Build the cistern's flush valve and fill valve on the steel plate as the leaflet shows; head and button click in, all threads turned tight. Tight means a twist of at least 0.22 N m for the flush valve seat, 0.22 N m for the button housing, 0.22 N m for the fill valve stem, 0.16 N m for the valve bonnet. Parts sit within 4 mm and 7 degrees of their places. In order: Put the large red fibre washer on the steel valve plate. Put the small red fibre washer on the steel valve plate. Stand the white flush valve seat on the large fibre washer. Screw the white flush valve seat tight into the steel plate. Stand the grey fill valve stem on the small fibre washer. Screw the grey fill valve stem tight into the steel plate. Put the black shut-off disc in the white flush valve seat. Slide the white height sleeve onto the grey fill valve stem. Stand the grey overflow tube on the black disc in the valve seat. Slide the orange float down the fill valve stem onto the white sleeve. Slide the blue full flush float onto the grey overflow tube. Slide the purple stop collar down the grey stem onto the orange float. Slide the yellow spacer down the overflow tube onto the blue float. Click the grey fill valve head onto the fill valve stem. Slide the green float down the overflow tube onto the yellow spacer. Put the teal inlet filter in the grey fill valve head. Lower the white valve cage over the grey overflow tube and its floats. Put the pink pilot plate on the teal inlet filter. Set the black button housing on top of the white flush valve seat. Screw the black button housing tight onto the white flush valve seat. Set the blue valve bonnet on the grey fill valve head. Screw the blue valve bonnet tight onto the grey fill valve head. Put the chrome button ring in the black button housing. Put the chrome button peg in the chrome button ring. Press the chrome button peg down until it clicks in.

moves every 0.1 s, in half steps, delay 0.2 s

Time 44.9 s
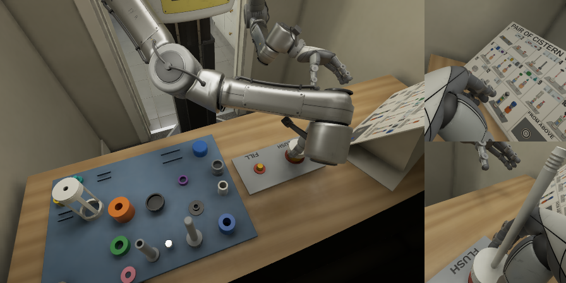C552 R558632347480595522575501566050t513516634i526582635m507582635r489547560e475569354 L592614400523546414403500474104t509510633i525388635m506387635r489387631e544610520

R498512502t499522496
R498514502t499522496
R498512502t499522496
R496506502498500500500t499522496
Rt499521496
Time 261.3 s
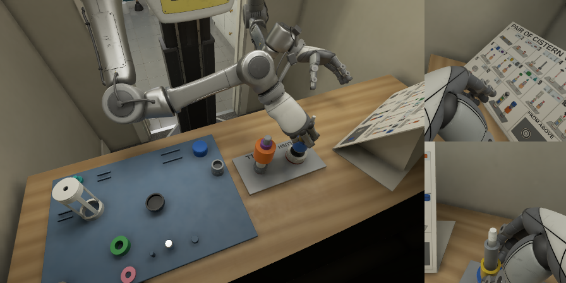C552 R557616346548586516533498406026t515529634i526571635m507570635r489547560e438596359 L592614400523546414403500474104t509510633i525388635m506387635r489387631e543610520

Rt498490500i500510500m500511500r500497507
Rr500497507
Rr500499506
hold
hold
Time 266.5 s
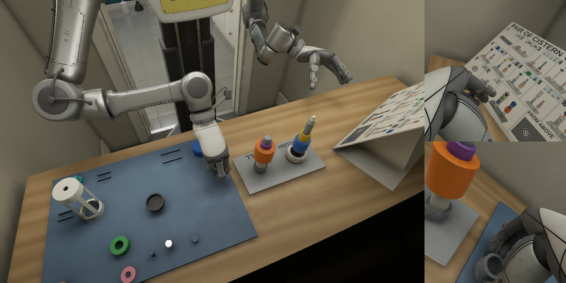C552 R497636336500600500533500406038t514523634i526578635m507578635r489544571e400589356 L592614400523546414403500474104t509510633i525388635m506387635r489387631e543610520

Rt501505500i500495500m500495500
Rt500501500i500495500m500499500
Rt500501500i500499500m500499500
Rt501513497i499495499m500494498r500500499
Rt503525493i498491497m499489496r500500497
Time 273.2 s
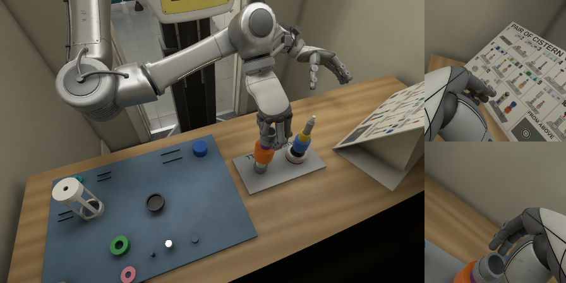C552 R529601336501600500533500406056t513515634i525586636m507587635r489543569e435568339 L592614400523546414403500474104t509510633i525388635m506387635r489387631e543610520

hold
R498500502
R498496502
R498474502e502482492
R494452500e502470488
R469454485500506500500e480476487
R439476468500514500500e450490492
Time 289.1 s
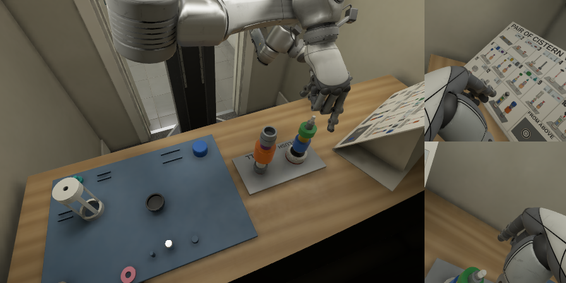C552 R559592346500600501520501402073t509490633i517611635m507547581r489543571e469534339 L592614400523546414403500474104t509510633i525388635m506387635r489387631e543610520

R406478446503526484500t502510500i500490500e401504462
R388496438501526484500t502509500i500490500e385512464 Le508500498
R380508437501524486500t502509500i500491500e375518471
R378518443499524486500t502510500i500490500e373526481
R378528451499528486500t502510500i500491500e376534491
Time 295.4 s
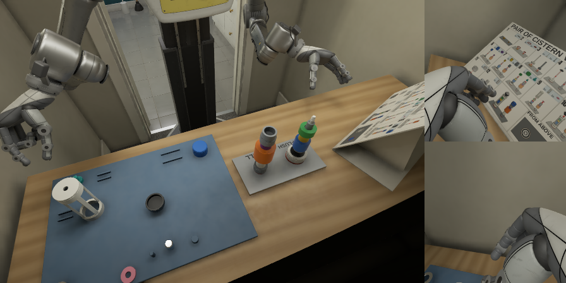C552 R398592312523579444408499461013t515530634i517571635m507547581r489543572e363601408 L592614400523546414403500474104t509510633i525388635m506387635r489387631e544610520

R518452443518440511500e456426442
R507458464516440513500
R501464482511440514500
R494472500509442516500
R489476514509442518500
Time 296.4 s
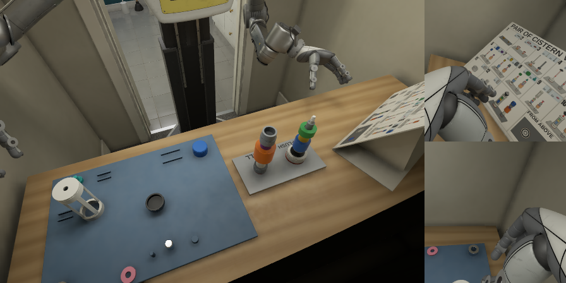C552 R400578305529596495483500401013t515530634i517571635m507547581r489543572e343570397 L592614400523546414403500474104t509510633i525388635m506387635r489387631e544610520

R510500564499440520500
R517504573497440518500
R521508577495442518500
R523510577493446516500
R523512571493452514500
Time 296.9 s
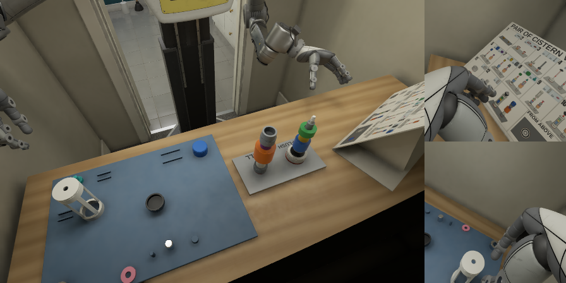C552 R403579323509600503540499408013t515530634i517571635m507547581r489543572e335561407 L592614400523546414403500474104t509510633i525388635m506387635r489387631e544610520

R518510553496466508500
R511506532498480504500e493490518
R495502520500490504500e475438527
R487498516498494504500e457344538
R503500518498490504500e463278525 Le500500500
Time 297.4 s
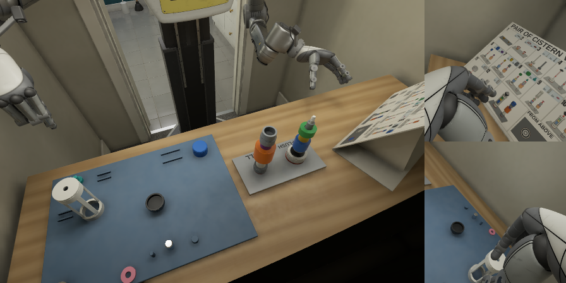C552 R405581334501600500563500422013t515530634i517571635m507547581r489543572e332556415 L592614400523546414403500474104t509510633i525388635m506387635r489387631e544610520

R521504519500488500500e486328501
Re500424492 Le500500500
hold
hold
R500502502
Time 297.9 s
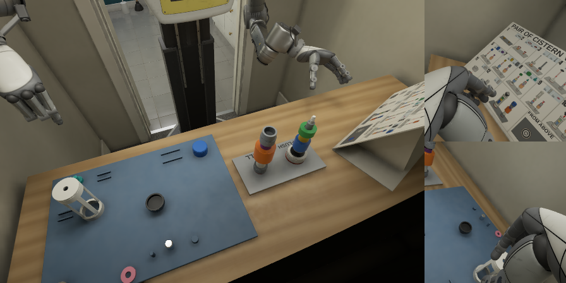C552 R407581336500600500567500426013t515530634i517571635m507547581r489543572e328524417 L592614400523546414403500474104t509510633i525388635m506387635r489387631e544610520

hold
R500504502500506500500
R490518500502520496500
R480534499506536492500
R472548497506550488500
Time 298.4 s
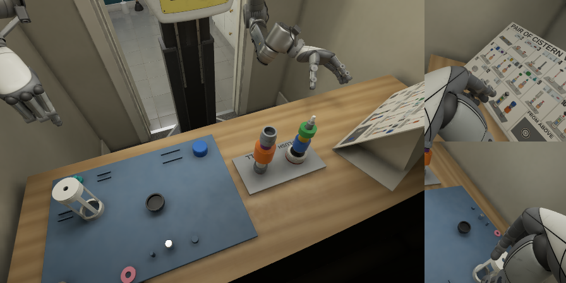C552 R406583336501600501563500422013t515530634i517571635m507547581r489543572e328526418 L592614400523546414403500474104t509510633i525388635m506387635r489387631e544610520

R470556497506558488500
R470560497505560486500
R470558497503560486500
R468558499501560486500
R468560499501560486500
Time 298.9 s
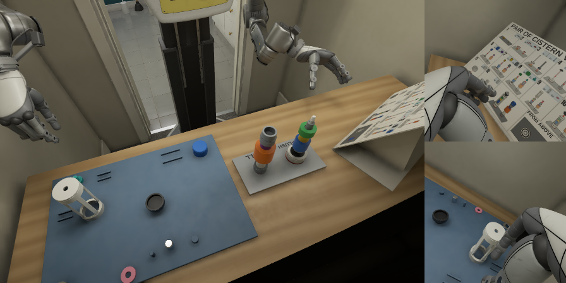C552 R399597335514599503519500402013t515530634i517571635m507547581r489543572e328543425 L592614400523546414403500474104t509510633i525388635m506387635r489387631e544610520

R468560501499560486500e532608543
R468560499497562486500e540610544
R470560501494560488500
R474560499494556488500
R480560499494550490500
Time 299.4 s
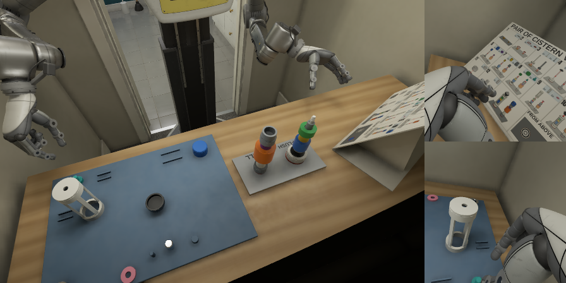C552 R391611334525596492471500404013t515530634i517571635m507547581r489543572e334565434 L592614400523546414403500474104t509510633i525388635m506387635r489387631e544610520

R488560496496540492500
R500556492496524496500
R506546492498512500500
R506526496
hold
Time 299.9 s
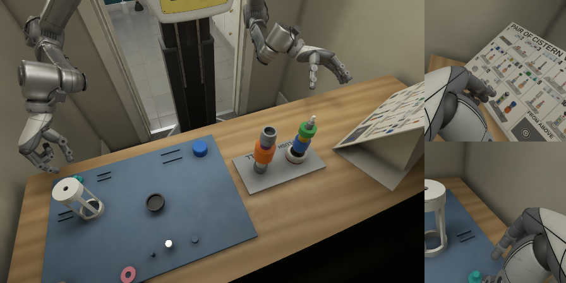C552 R388627332528594480441500419013t515530634i517571635m507547581r489543572e350590442 L592614400523546414403500474104t509510633i525388635m506387635r489387631e544610520

hold
hold
hold
R508506494
R514516489e507510484
R517524487
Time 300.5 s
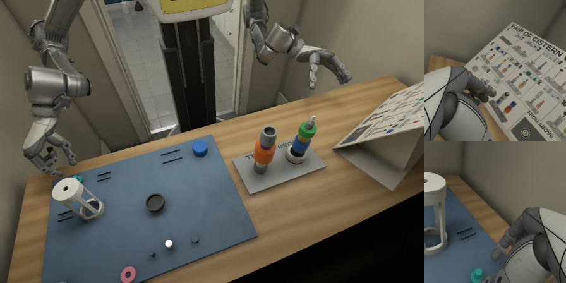C552 R389629331527594479440500420013t515530634i517571635m507547581r489543572e351591441 L592614400523546414403500474104t509510633i525388635m506387635r489387631e544610520

R510528490
R506528496
R502526500
R502516502
R502506502
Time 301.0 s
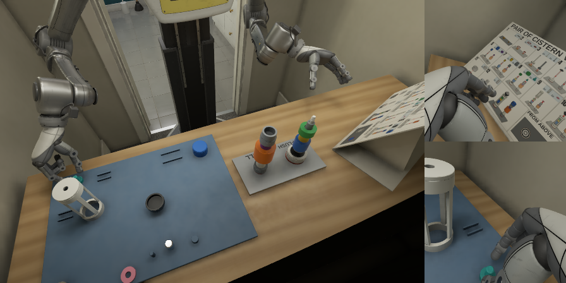C552 R391636329527594480440500420013t515530634i517571635m507547581r489543572e354595440 L592614400523546414403500474104t509510633i525388635m506387635r489387631e544610520

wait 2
Rt501503500i500497500
Rt501504500i500496500
Ri500496500
Rt500503500i500496500
Rt500503500i500496500
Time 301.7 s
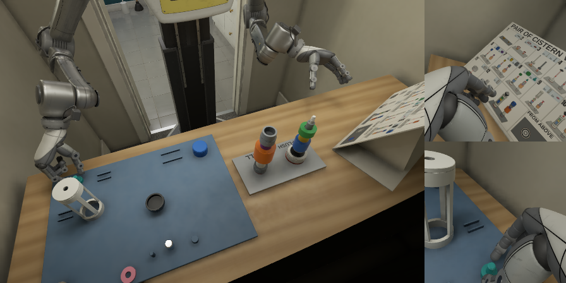C552 R391637329527594479440500420009t516533634i517569635m507547581r489543572e355596440 L592614400523546414403500474104t509510633i525388635m506387635r489387631e544610520

Rt500503500i500495500
Rt500503500i500495500
Rt501503500i501495500
Rt500501500i500498500
Rt500503499i501496498m500500499r500500499
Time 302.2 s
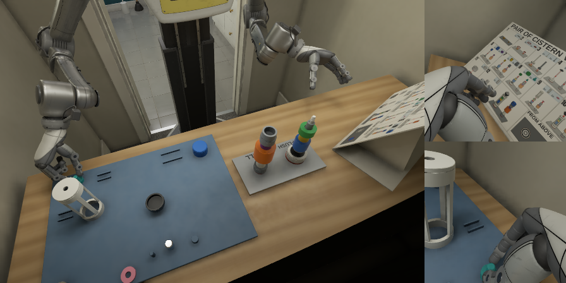C552 R391637329527594479440500420002t516536634i517563636m507547581r489543572e355596440 L592614400523546414403500474104t509510633i525388635m506387635r489387631e544610520

Rt500508498i501492497m500500497r500500497
Rt501511497i502489496m500500496
R502490500t501511497r500500497
R504474500500498500500t501511497m500500497r500500497
R522456501500488500500t501511497m500500497r500500497
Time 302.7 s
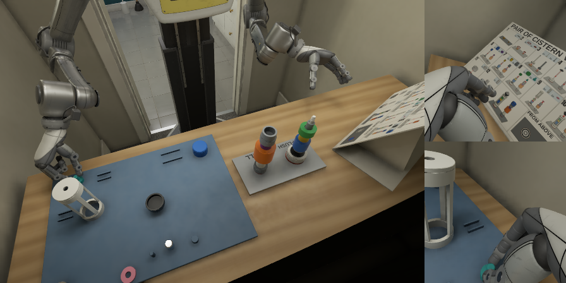C552 R391637329527594479440500420001t516537634i517561635m507547578r489543569e355595440 L592614400523546414403500474104t509510633i525388635m506387635r489387631e544610520

R552448502500474500500t501511497m500500497r500500497e469468469
R584446499500464500500t501511497m500500497r500501497
R606448496500458500500
R618448490500458498500t501511496m500500497r500501497
R621448485502462498500t501510496m500500497r500501497
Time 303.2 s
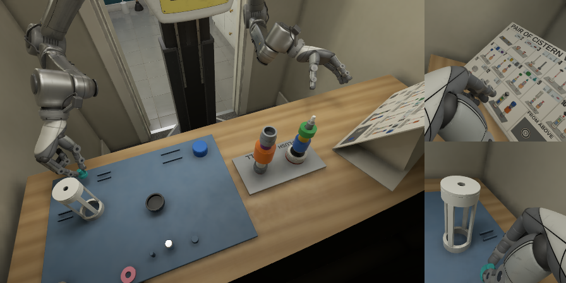C552 R401627329530594484453499412000t516538634i518561635m507547573r489544565e350591434 L592614400523546414403500474104t509510633i525388635m506387635r489387631e544610520

R621446479502470498500e520502387
R619442472500474500500t501510497m500501497r500501499e535506377
R617440468500480500500e549510374
R613440464500484498500
R613440464500486498500
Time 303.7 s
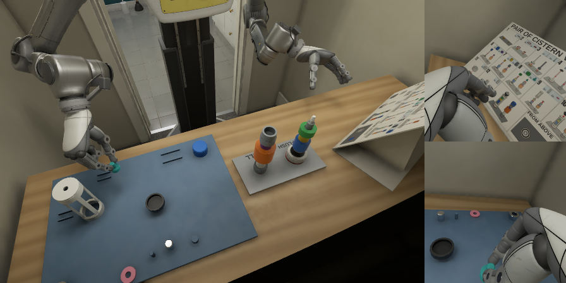C552 R434613324533594494483500401001t516538634i518561635m507548569r489546561e356592402 L592614400523546414403500474104t509510633i525388635m506387635r489387631e544610520

R613438466500486500500
R617440476500488500500
R619444486500488498500
R620448499500488498500
R622450511500486500500e603490418
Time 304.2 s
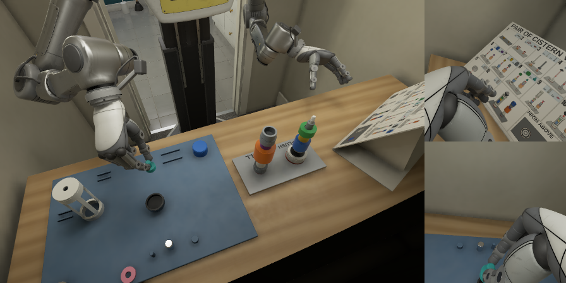C552 R463598316534594498494500400001t516538634i518561635m507549568r489546561e379593373 L592614400523546414403500474104t509510633i525388635m506387635r489387631e544610520

R621456523500486500500e607488430
R621460533500486500500e608488442
R620464543500486498500e612490454
R618468550500486498500e611490464
R612476554500486500500e607490474
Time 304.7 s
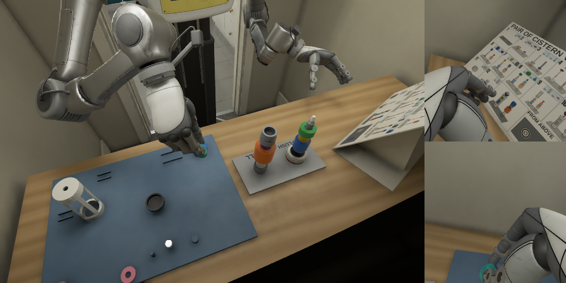C552 R494587320533594502506500400001t516538634i518561635m507549568r489546561e407590355 L592614400523546414403500474104t509510633i525388635m506387635r489387631e544610520

R608482554500488500500e601490484
R594492550500490498500e586494493
R578506543500490498500
R555520530
R531528517500496498500
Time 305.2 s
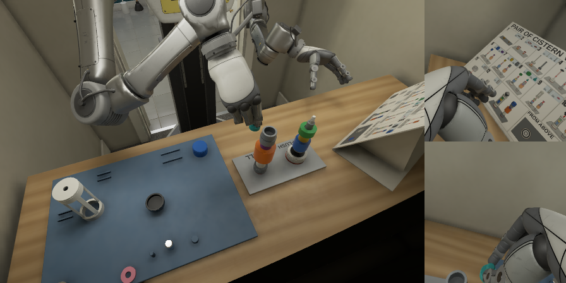C552 R522583333533594506516500401001t516538634i518561635m507549568r489546561e431589352 L592614400523546414403500474104t509510633i525388635m506387635r489387631e544610520

R514526511
hold
hold
hold
hold
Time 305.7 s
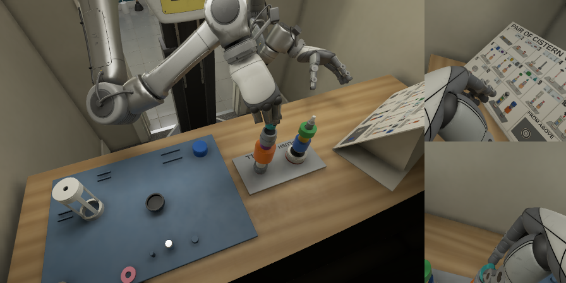C552 R529588337533594507519500402001t516538634i518561635m507549568r489546561e433591354 L592614400523546414403500474104t509510633i525388635m506387635r489387631e544610520

hold
R496498500
hold
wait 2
R498504500498500500500
R498508498
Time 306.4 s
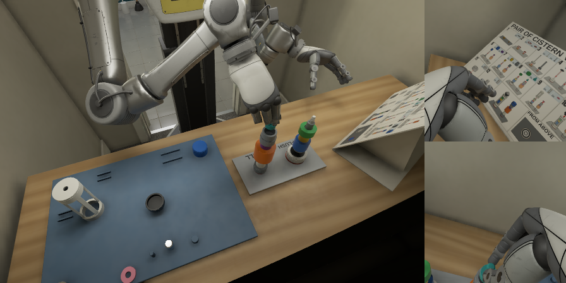C552 R528588336534594507519500402001t516538634i518561635m507549568r489546561e433591354 L592614400523546414403500474104t509510633i525388635m506387635r489387631e544610520

R496512498
R496512498
R498512500
R498510502
R498506502
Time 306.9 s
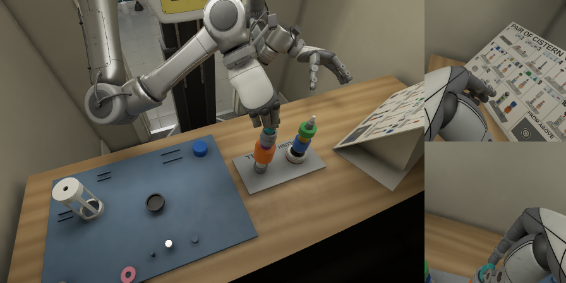C552 R528591335534594506519499402001t516538634i518561635m507549568r489546561e431592355 L592614400523546414403500474104t509510633i525388635m506387635r489387631e544610520

R498502502
hold
hold
R498510502
R498520502
R498518502
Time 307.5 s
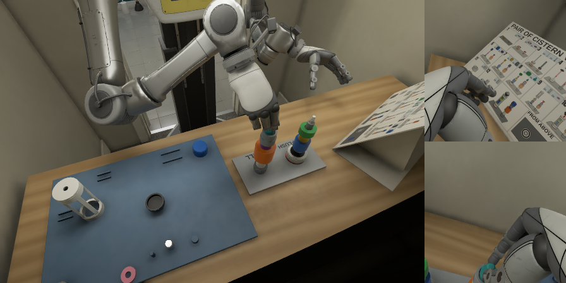C552 R528592336534594506519499402001t516538634i518561635m507549568r489546561e431593356 L592614400523546414403500474104t509510633i525388635m506387635r489387631e544610520

hold
hold
hold
Rt501505499i501495499
Rt500501500i500499500
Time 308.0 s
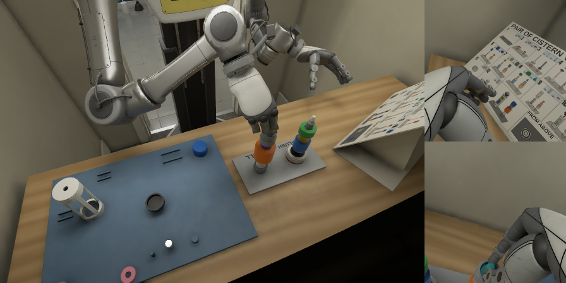C552 R528595336534594506519499402001t516538634i518561635m507549568r489546561e430594356 L592614400523546414403500474104t509510633i525388635m506387635r489387631e544610520

Rt500499500i500501500
hold
Rt500498500i500500499
Ri500501500
Rt499496500i499503500
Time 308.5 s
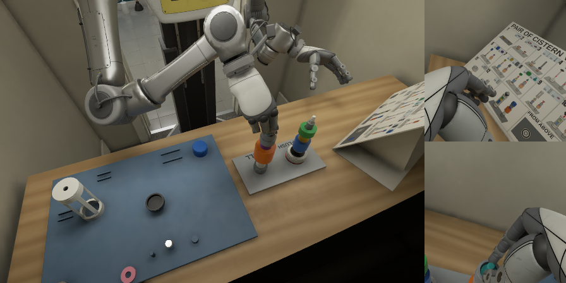C552 R528595336534594506519499402003t516537634i518563636m507549568r489546561e430594356 L592614400523546414403500474104t509510633i525388635m506387635r489387631e544610520

Rt499495500i499503500
hold
Rt500499500i500501500
R496492500t500502500
R492480500
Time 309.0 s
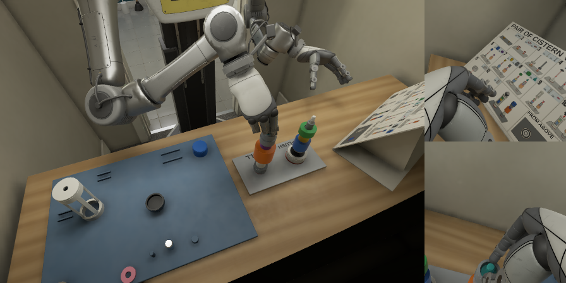C552 R528596336534594506519499402009t516532634i517566635m507549568r489546561e430594357 L592614400523546414403500474104t509510633i525388635m506387635r489387631e544610520

R488470500i500502500m500499503r500499503e499484486
R488468500m500500505r500499506
R490474500t500499500m500497505r500499506
R494486502i499501500m500499507r500499506
Rm500501505r500499505
